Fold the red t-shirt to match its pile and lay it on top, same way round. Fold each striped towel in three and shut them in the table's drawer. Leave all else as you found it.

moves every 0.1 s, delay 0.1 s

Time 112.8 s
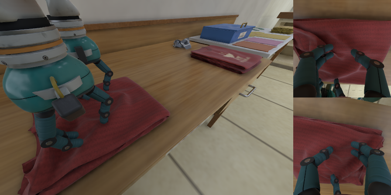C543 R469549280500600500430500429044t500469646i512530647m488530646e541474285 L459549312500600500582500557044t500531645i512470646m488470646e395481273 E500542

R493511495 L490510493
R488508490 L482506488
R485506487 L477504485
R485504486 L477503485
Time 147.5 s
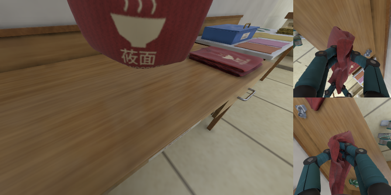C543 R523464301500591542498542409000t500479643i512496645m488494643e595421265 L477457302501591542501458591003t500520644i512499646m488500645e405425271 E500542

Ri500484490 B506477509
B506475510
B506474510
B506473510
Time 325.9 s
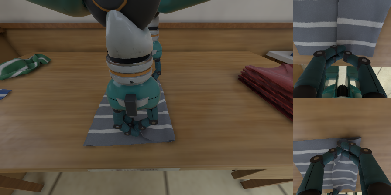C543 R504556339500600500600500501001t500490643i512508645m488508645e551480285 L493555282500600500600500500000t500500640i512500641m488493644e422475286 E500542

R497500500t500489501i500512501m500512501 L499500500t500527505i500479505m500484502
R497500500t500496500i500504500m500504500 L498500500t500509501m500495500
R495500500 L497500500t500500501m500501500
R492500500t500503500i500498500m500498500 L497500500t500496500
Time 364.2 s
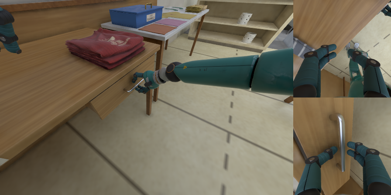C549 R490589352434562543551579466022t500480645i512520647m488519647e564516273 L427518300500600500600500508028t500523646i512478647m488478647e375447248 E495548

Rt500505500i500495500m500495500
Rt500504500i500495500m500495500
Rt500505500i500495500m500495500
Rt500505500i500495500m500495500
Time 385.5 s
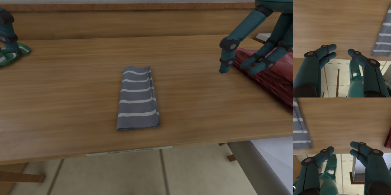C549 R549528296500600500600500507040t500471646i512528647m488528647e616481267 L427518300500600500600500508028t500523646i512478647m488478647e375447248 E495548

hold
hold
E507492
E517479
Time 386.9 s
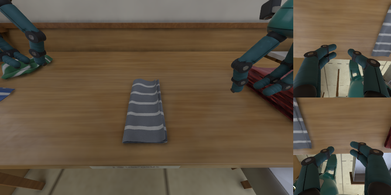C543 R555530290500600500600500498040t500471646i512528647m488528647e619483255 L434520305500600500600500499028t500523646i512478647m488478647e377449257 E500542

R490499499500508500500 L513502513500508500500
R488501498500509500500e494498508 L514504514501509500500
R487501497500510500500e493493509 L516504516501511500500
R485501497500511500500e491496510 L518504517500512500500
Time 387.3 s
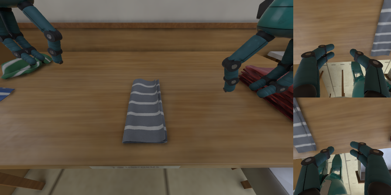C543 R550530290500600500599500486040t500471646i512528647m488528647e617483258 L440521310500600500599500487040t500529646i512472647m488472647e381450263 E500542

R484501497500513500500 L520505519500513500500
R483502497500514500500 L521507520500514500500
R482502497500515500500 L522507520501515500500
R481503497500516500500e486501512 L523507520501515500500
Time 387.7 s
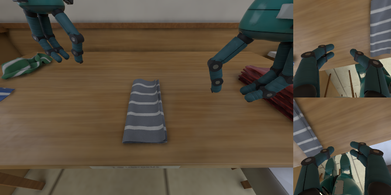C543 R543530289500600501594500467040t500471646i512528647m488528647e612483263 L448524318500600500594500467040t500529646i512472647m488472647e390454271 E500542

R481504497500516500500e486495513 L523507520500516500500
R480503497500517500500e485498513 L524507519500517500500
R479504497500518500500 L525509518501518499500
R479504498500518500500 L525509516501519499500
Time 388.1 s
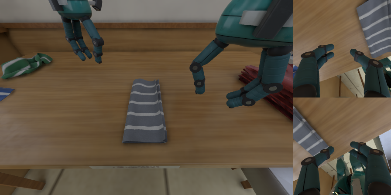C543 R534532288500600501583500444040t500471646i512528647m488528647e606483268 L459527327500600500583500445040t500529646i512472647m488472647e401457278 E500542

R479505498500518500500e481505510 L525509514501519500500
R478505498500519500500e482496511 L526509512501519500500
R479505498500518500500e482497511 L525510509500518500500
R479506499500518501500e482504509 L524511506500517500500
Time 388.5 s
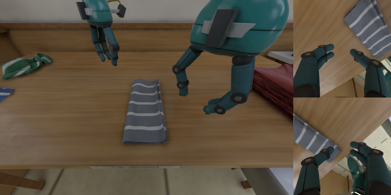C543 R525534287501600501565500424040t500471646i512528647m488528647e598485273 L470531332500600500565500424040t500529646i512472647m488472647e412461283 E500542

R480507499500517501500 L524511504501517500500
R481506500500515500500 L523509504501516500500
R481507499500514500500 L522510504500514500500
R482507499500514500500 L521511503500514499500
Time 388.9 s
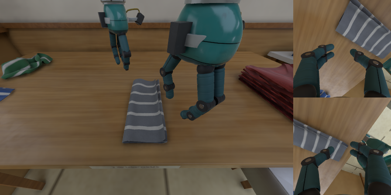C543 R516537287500600500544500410040t500471646i512528647m488528647e590487277 L480535334499600500544500410040t500529646i512472647m488472647e423464286 E500542

R483508499500514500500 L520510502500514499500
R483508500500513500500 L519510502501513500500
R485508500500512501500 L517510502501512500500
R486508500500512501500 L516509502500511500500
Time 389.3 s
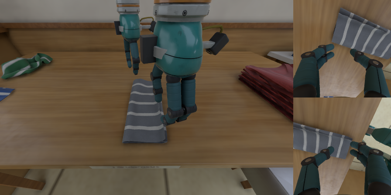C543 R509540287501600500525500403040t500471646i512528647m488528647e582490279 L489540335500600500525500403040t500529646i512472647m488472647e431468288 E500542

R487508500500511500500 L515509501500511500500
R488507499500510500500 L514508501500510500500
R490506499501509500500 L511508501500509500500
R491506500501508500500 L510507500500508500500
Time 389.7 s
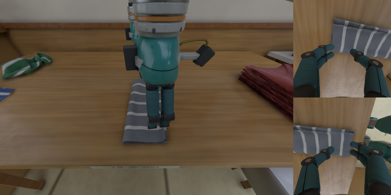C543 R503544287500600500509500400040t500471646i512528647m488528647e577494279 L495543336500600500509500400040t500529646i512472647m488472647e439471288 E500542

R492506500500507500500 L509506500501507500500
R493505500500505500500 L508504500501505500500
R497502500500503500500 L504503500500503500500
R499500500
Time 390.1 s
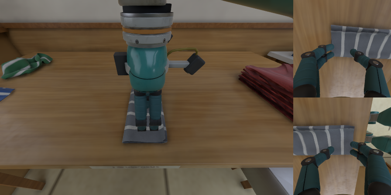C543 R500546287501600500500500400040t500471646i512528647m488528647e573496279 L498545336500600501500501400040t500529646i512472647m488472647e443472288 E500542

hold
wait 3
R501500499 L500502500
hold
L501502499
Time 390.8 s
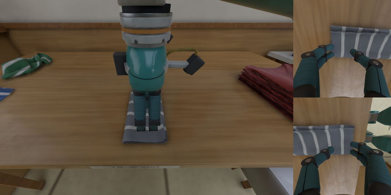C543 R500546287500600500500500400040t500471646i512528647m488528647e573496279 L498546336500600500500500400040t500529646i512472647m488472647e443473287 E500542

hold
L500500500
hold
R500502500 L500502500
R500506499 L501505500
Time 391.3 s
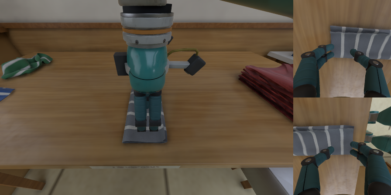C543 R500546286500600500500500400040t500471646i512528647m488528647e573496279 L498546336500600500500500400040t500529646i512472647m488472647e443473287 E500542

R501511499 L501510500
R501514498 L501512501
R501515498500500501500 L501514501500500499500
R501516498 L501514501
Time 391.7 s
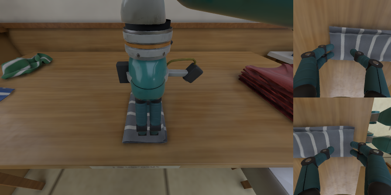C543 R501550286501600500500500400040t500471646i512528647m488528647e573498278 L499550336500600500500500400040t500529646i512472647m488472647e445475287 E500542

R501515498 L501514500
R500512499 L501511500
R500507499 L500507500
hold
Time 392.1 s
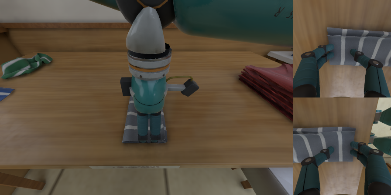C543 R501556285500600500500500400040t500471646i512528647m488528647e574501276 L499556336500600500499500400040t500529646i512472647m488472647e446478286 E500542

R500501500
hold
hold
R500501500 L500501500
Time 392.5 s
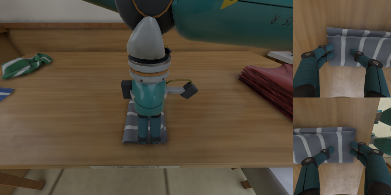C543 R501557285500600500500500400040t500471646i512528647m488528647e574501276 L499556336500600500499500400040t500529646i512472647m488472647e446479286 E500542

R500502500 L500502500
R500503500 L501504500
R500503500 L501504500
R500504500 L500504500
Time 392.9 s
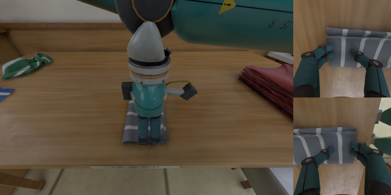C543 R501558285500600500500500400040t500471646i512528647m488528647e574502276 L499558336500600500499500400040t500529646i512472647m488472647e447479286 E500542

R500504500 L500505500
R500503500
R500504500
R500504500
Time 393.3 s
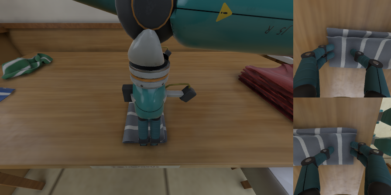C543 R501559285500600500500500400039t500471646i512528646m488527646e574502276 L499558337500600501500501400039t500529646i512473646m488473646e447480286 E500542

Li500498501
hold
Rm500502501
hold
Rt500505500i500497501m500497501 L500503499t500494500i500504501m500504501
R500503502i500496501m500496501 L500503498
R500502504t500505500 L500503497i500505500
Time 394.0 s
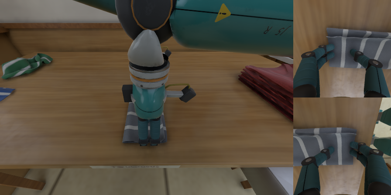C543 R501559285500600500500500400036t500473646i512526646m488526646e574502276 L499558337501600501500501400037t500527646i512474647m488473647e447480286 E500542

R500503505t500505500i500496500m500495500 L500503496t500494500i500506500m500505500
R500503505t500505500i500495500m500495500 L499503496t500494500i500506500m500506500
R501502504t500505500m500495500 L499503496t500494500
R501502504t500505500i500496500m500495500 L499503496t500494500i500505500m500505500
